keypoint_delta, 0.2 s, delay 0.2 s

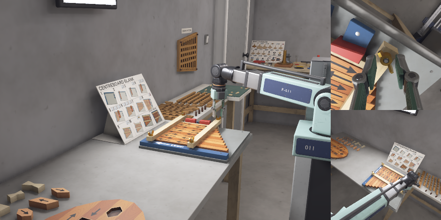R 272 492 1772, 0 100 0, 99 0 16, 28. Base. Camera 1440, 0 26 97, 100 0 0

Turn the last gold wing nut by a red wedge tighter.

R436460530500499506501499493 B500500500
